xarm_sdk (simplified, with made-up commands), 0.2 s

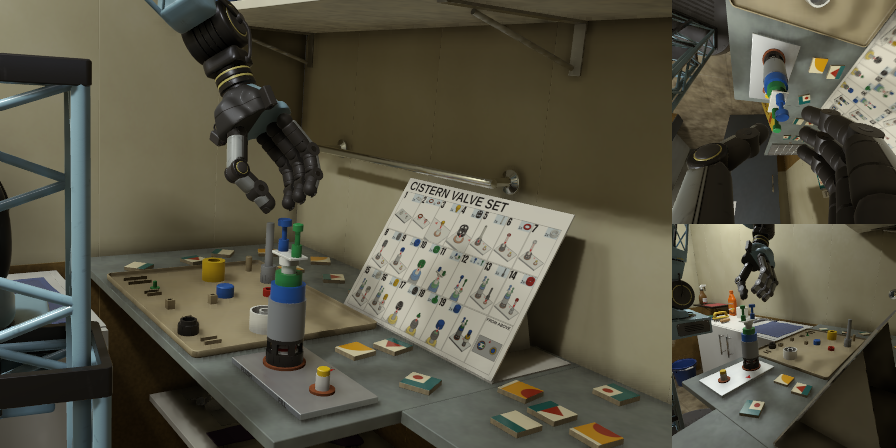R 201 -456 278, -43 -29 -85, 37 -92 12, 41, tips 0 -33 176, 30 31 178, 0 31 178, -30 31 178. Base. Camera -818 -86 447, 89 -41 -19, -40 -91 6
arm.set_servo_cartesian([200.8, -456.4, 277.5, 171.7, 30.4, 17.5])
arm.set_gripper_position(226)
arm.move_thumb(0.0, -32.8, 176.3)
arm.move_index(30.3, 31.2, 178.1)
arm.move_middle(0.0, 31.0, 178.4)
arm.move_ring(-30.3, 31.0, 178.1)
base.move(0.0, 0.0, 0.0)

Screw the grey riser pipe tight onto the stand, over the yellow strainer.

arm.set_servo_cartesian([222.3, -462.8, 287.4, 172.1, 28.7, 17.2])
arm.set_gripper_position(252)
arm.move_thumb(0.0, -35.5, 176.2)
arm.move_index(30.3, 33.7, 178.1)
arm.move_middle(0.0, 33.6, 178.4)
arm.move_ring(-30.3, 33.5, 177.7)
